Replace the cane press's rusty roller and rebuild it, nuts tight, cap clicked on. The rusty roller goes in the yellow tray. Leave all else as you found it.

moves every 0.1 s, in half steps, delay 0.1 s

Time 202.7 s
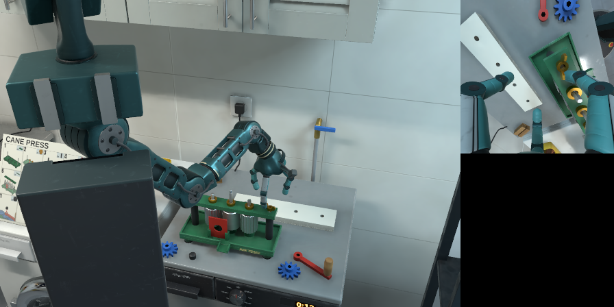C533 R528729546500600500402500478093t500447652i550529653m454526652e468683494

R522500505
R527500501i493496499
R532500492
R534500487i495497500
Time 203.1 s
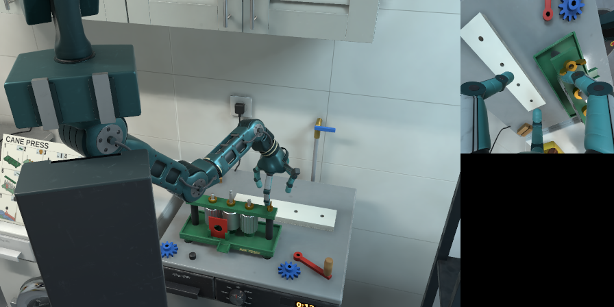C533 R531729548500600500402500479089t500447652i546526652m454526652e470680496

R527500483
R519502478
R509502475i502501500
R503502474i504502500
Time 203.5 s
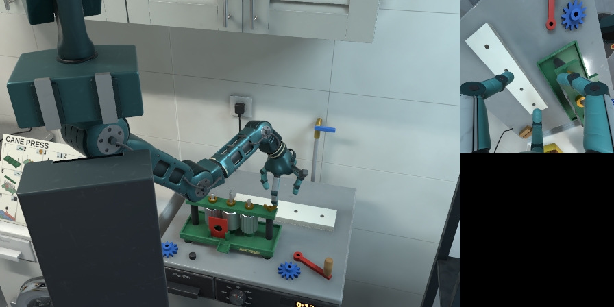C533 R536729545500600500402500479085t500447652i540523652m454526652e473680494

R497504476i505503500
R493504476i507504501
R486504479i508504501
R479504484i509505501
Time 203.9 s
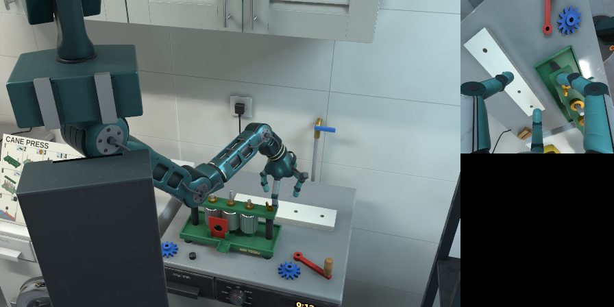C533 R535729541500600500402500479086t500447652i541524652m454526652e472682492

R474504490i508505500
R472504496i507504500
R473500504i505503499
R474500511
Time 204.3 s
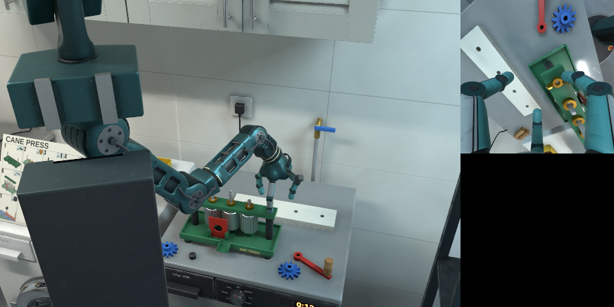C533 R531729540500600500402500478092t500447652i548528653m454526652e469685490

R480500516
R483500518500500500500i499499500
R489500519i497498500
R496500520i495497500
